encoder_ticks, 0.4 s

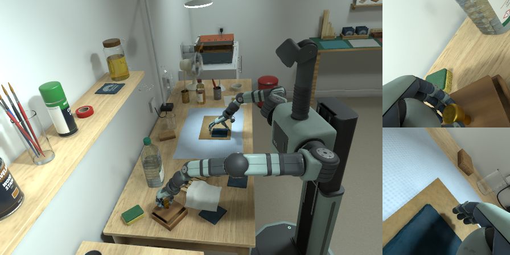R joints 111 125 59 96 40 5 -104, 261 -614 807, 1 1 -100, 94 -33 0, 81, tips 13 -25 95, 18 104 95, 3 104 96, -10 105 93. L joints 101 -2 45 58 28 -5 -39, 652 -12 873, -1 0 -100, -92 40 1, 20, tips 13 -24 104, 18 -57 105, 3 -56 105, -10 -52 102. Torso joints 728. Base. Camera 570 905 1858, -7 -84 -54, -98 15 -10
3307,3475,2722,3140,2508,2107,863,81,13,-25,95,18,104,95,3,104,96,-10,105,93,3200,2025,2561,2706,2370,1989,1606,20,13,-24,104,18,-57,105,3,-56,105,-10,-52,102,728,0,0,2048

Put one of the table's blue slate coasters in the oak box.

3306,3476,2722,3141,2508,2108,863,81,13,-25,94,17,104,95,3,104,96,-10,105,93,3219,2044,2564,2742,2371,1999,1609,6,15,-41,98,17,-43,101,4,-52,103,-10,-53,102,728,0,0,2048
